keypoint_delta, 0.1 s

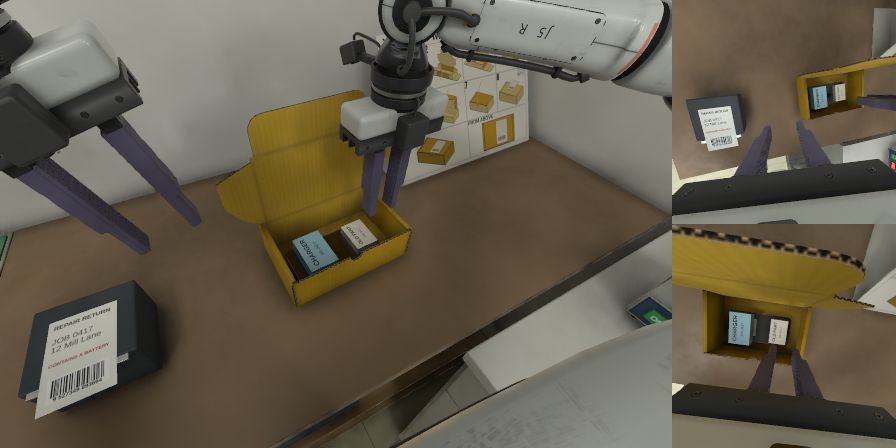R 69 323 351, -2 100 0, 87 2 49, 28. L -178 228 211, 21 97 11, 85 -23 48, 46. Base. Camera 439, 0 73 68, 100 0 0

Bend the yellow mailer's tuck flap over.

R548481514519500508470500481 L515462518485499493555486532 B500500500
